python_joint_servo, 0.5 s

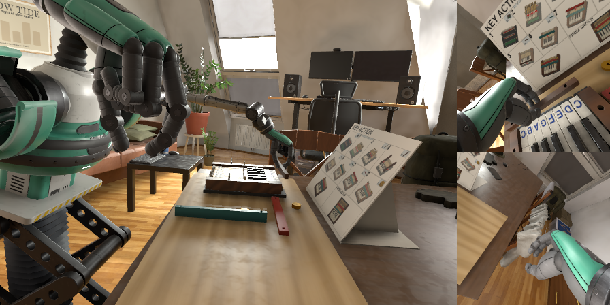R joints 140 97 -89 123 -90 90 -153, 421 -382 302, 1 0 -100, 100 -1 1, 21, tips 15 29 125, 24 65 126, 7 65 126, -10 40 66, -21 39 60. L joints 119 76 -112 92 75 -47 28, 606 440 97, 4 1 -100, -99 -10 -4, 8, tips 15 -35 124, 23 -58 125, 6 -58 125, -10 -43 56, -22 -42 51. Torso joints 163. Base. Camera 545 -659 352, -12 97 -20, 99 14 5
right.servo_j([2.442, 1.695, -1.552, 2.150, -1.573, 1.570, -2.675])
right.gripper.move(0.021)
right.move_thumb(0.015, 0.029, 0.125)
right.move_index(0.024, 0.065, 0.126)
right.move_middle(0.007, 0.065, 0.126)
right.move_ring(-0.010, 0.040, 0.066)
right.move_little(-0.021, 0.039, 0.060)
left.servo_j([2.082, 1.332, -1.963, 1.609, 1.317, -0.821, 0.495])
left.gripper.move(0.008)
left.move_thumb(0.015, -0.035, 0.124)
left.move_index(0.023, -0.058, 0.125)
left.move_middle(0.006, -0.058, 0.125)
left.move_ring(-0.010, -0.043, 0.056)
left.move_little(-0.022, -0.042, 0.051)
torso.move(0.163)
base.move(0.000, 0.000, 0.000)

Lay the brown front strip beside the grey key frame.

right.move_ring(-0.010, 0.040, 0.065)
right.move_little(-0.022, 0.039, 0.059)
left.servo_j([2.060, 1.335, -1.964, 1.597, 1.342, -0.773, 0.443])
left.gripper.move(0.000)
left.move_thumb(0.015, -0.052, 0.118)
left.move_index(0.022, -0.050, 0.122)
left.move_middle(0.005, -0.049, 0.121)
left.move_little(-0.021, -0.042, 0.051)
